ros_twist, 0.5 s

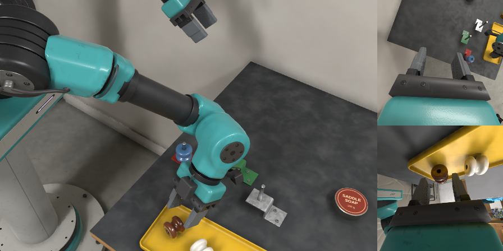R 690 -90 62, -24 -44 -87, 88 -48 1, 49. L 588 269 273, 71 1 -71, 1 -100 0, 56. Camera 844 -470 773, -25 63 -73, 92 38 2

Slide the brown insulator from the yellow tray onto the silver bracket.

right_twist: {linear: {x: -0.015, y: -0.030, z: -0.063}, angular: {x: 0.00, y: 0.00, z: 0.02}}
right_gripper: {position: 0.049}
left_twist: {linear: {x: 0.000, y: 0.000, z: 0.000}, angular: {x: 0.00, y: 0.00, z: 0.00}}
left_gripper: {position: 0.056}
